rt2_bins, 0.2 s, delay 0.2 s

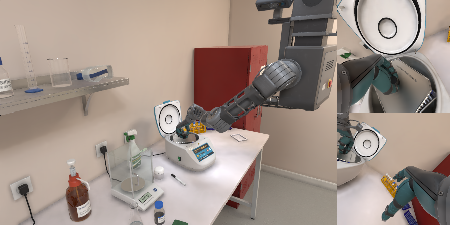R 521 -208 246, 37 7 -92, 91 16 38, 96, tips 15 -12 123, 24 106 124, 6 106 125, -10 40 66. L 657 140 164, -3 -8 -100, -90 -43 6, 17, tips 13 -25 124, 23 -56 124, 6 -59 123, -11 -43 56. Base. Camera -290 1218 798, 68 -67 -31, -71 -70 -3

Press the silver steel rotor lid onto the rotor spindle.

0 128 128 128 128 128 128 0 128 128 128 128 128 128 128 128 128 128 128 128 129 127 128 128 128 128 250 128 129 129 128 128 128 128 128 128 128 128 128 128 128 128
